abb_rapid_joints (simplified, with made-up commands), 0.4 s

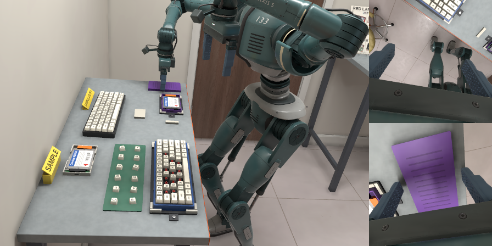R joints 81 69 -101 128 -106 77 81, 337 -268 26, 1 -1 -100, -33 -94 1, 96. L joints 133 56 -106 105 118 -103 49, 398 267 326, 0 0 -100, 0 -100 0, 110. Torso joints 409. Base. Camera 867 1066 667, -38 -77 -50, -92 39 9
T_ROB_R: MoveAbsJ [80.5,68.8,-101.1,127.8,-106.0,76.8,80.6], v10, fine, tool0;
T_ROB_R: g_MoveTo 95.7;
T_ROB_L: MoveAbsJ [132.6,55.8,-106.3,104.9,117.8,-102.8,48.9], v10, fine, tool0;
T_ROB_L: g_MoveTo 110.0;
Set_torso [408.9];
Set_base [0.0,0.0,0.0];

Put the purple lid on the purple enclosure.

T_ROB_R: MoveAbsJ [79.3,68.3,-101.7,127.0,-107.3,75.7,80.6], v30, fine, tool0;
